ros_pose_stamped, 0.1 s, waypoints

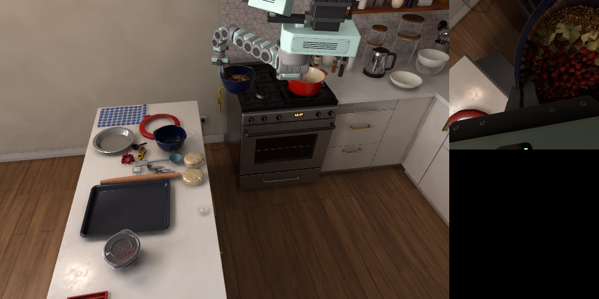R 515 -498 276, -8 1 -100, -98 17 8, 3. Base. Camera 265 1442 1337, 9 -74 -66, -99 -12 0
pose: {position: {x: 0.5147, y: -0.4983, z: 0.2765}, orientation: {x: 0.642, y: -0.765, z: -0.029, w: 0.025}}
gripper: {position: 0.0030}
base: {forward: 0.0000, left: 0.0000, turn_left: 0.000}

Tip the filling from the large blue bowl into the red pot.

pose: {position: {x: 0.5128, y: -0.4980, z: 0.2798}, orientation: {x: 0.641, y: -0.765, z: -0.045, w: 0.037}}
gripper: {position: 0.0000}
base: {forward: -0.0306, left: -0.0427, turn_left: -0.121}
